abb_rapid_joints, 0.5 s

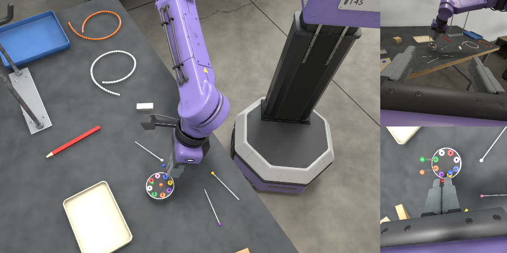R joints 120 65 45 92 59 80 85, 561 -473 108, 22 -27 -94, -97 -18 -18, 6. L joints 123 37 38 98 63 -62 69, 520 26 274, 0 -100 -7, -100 0 -1, 94. Torso joints 776. Camera 845 -414 785, -51 -4 -86, -10 100 1
T_ROB_R: MoveAbsJ [120.1,65.0,45.3,91.7,58.8,79.7,85.4], vmax, fine, tool0;
T_ROB_R: g_MoveTo 5.7;
T_ROB_L: MoveAbsJ [122.9,37.3,37.6,98.4,62.8,-62.0,68.8], vmax, fine, tool0;
T_ROB_L: g_MoveTo 94.0;
Set_torso [776.5];

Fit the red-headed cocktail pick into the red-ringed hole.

T_ROB_R: MoveAbsJ [124.8,65.9,45.2,90.5,59.5,84.3,79.7], vmax, fine, tool0;
T_ROB_R: g_MoveTo 0.0;
T_ROB_L: MoveAbsJ [122.9,37.3,37.6,98.3,62.8,-62.0,68.8], vmax, fine, tool0;
